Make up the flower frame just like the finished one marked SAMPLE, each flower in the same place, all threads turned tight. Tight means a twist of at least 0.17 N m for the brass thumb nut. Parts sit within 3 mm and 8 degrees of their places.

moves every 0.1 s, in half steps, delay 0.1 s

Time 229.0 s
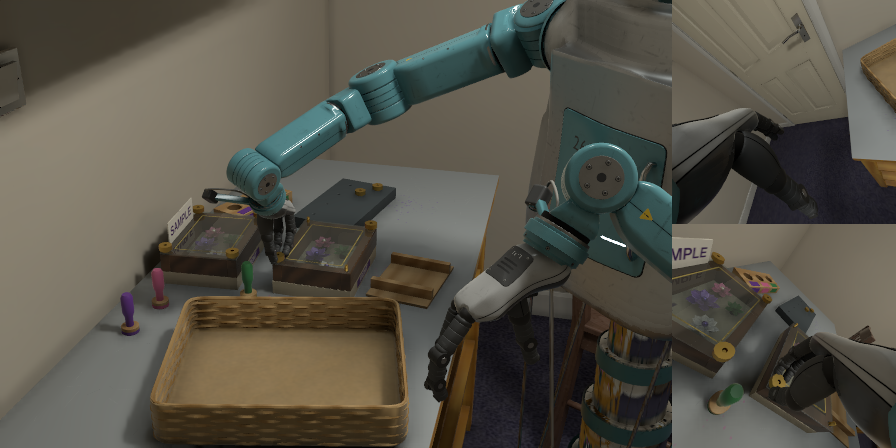C525 R470672590500600500540500592017t515531624i524564625m506564625e517601603 L535624428500600500591500542096t515512623i521394624m504394625e616609410

R502500500500410500500t499498500i499501500m500502500
R502500500500390500500t499498500i500502500m500502500e521472575
R500500500500386500500t499496500i500503500m500504500
R502500502500386500500i500503500
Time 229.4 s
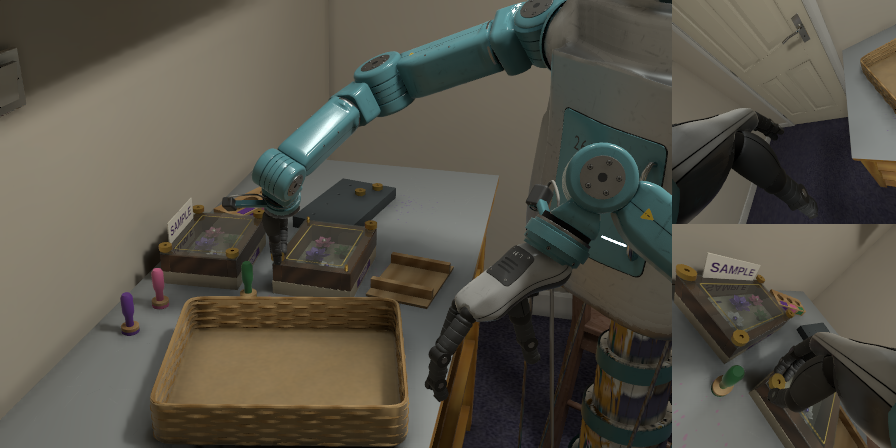C525 R470672590500600500479500598023t514529624i524567626m506567625e522596617 L535623428500600500591500542096t515512623i521394624m504394625e616610410

R502502502500388500500t500497500m500501500
R502500502500388500500t501498500
R500500502498388500500t501504500i500495499m501497500
R500500502498386498500t501505500i500493499m501495500
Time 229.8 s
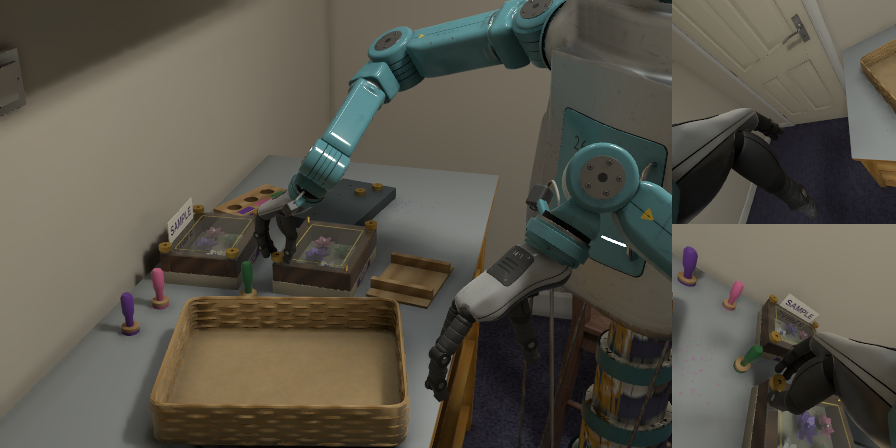C525 R471672590500600501419500559028t514526624i524569626m506569625e528590629 L535623428500600500591500542096t515512623i521394624m504394625e616610410

R500500502498394500500i500494500m500495500
R500498502498434500500t501500500i499500500m500499500
R500500500498474500500t500505498i499498499m500497498
Rt501513496i499493498m500493497
